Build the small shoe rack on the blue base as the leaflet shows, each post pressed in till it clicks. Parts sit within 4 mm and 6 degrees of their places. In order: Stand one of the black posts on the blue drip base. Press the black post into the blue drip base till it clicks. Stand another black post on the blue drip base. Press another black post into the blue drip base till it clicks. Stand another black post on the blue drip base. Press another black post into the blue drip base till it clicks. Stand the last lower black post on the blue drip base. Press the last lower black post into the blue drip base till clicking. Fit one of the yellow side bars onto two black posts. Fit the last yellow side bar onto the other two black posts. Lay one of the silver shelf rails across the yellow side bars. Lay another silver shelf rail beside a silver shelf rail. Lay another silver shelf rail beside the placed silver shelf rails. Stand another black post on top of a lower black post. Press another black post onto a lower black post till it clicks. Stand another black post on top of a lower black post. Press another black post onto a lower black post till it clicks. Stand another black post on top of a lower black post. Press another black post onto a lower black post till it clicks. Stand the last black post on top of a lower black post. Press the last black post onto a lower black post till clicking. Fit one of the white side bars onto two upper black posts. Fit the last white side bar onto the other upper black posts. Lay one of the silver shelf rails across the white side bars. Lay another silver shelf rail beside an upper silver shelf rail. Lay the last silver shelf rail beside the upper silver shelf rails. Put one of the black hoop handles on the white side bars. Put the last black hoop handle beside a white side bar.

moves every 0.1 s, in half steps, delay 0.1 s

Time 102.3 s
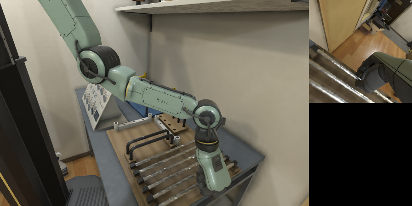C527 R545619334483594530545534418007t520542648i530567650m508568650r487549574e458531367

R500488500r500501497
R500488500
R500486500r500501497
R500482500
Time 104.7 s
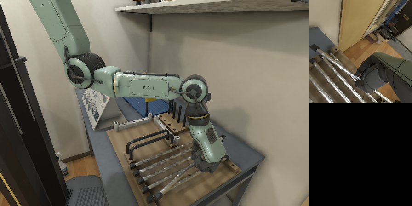C527 R539602349483596524566529431007t520542648i531567650m508567650r487551568e440540376

R462460588502478496500
R463460589502478496500
R463462589501478498500
R463462591501478498500
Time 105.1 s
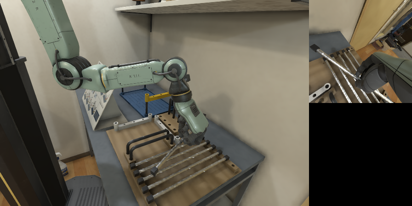C527 R531594366483596521577527442007t520542648i531567650m508567650r487551568e430543380

R463464591501476498500
R463466591501476498500
R463468591501476498500
R462470592501476498500
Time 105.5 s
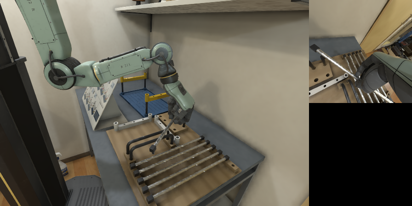C527 R522585388482597516588524458007t520542648i531567650m508567650r487551568e420544384

R461470594501476498500
R463472595501476498500
R463474595501476498500
R463476595500476500500
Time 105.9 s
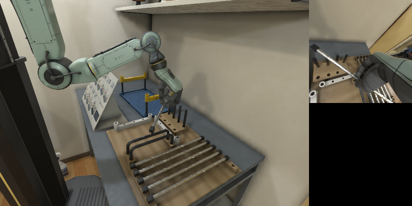C527 R514579406481598512594521473007t520542648i531567650m508567650r487551568e416545384

R463480595502476501500
R464482598502476501500
R464484598500476500500
R464486598499476502500
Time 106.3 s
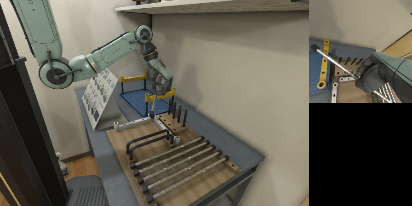C527 R506575426480598508597520490007t520542648i531567650m508567650r487551568e415545386

R463490600499474502500
R463494600499474502500
R463496600499476502500
R463500600498476504500
